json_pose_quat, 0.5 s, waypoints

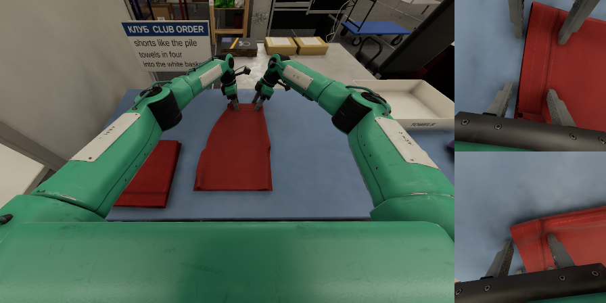R 776 -147 17, -8 35 -93, -100 -2 7, 56. L 778 -50 17, -7 -31 -95, -100 2 7, 56. Base. Head 0 55. Camera 128 -1 526, 57 0 -82, 0 -100 0
{"right": {"position": [0.776, -0.147, 0.017], "rotation": [0.100, -0.698, 0.692, 0.153], "gripper": 0.056}, "left": {"position": [0.778, -0.050, 0.017], "rotation": [0.137, 0.694, -0.701, 0.089], "gripper": 0.056}, "base": [0.000, 0.000, 0.000], "head": [-0.002, 0.959]}

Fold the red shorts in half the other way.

{"right": {"position": [0.772, -0.146, 0.014], "rotation": [0.088, -0.699, 0.690, 0.166], "gripper": 0.041}, "left": {"position": [0.776, -0.051, 0.014], "rotation": [0.152, 0.692, -0.702, 0.073], "gripper": 0.042}}
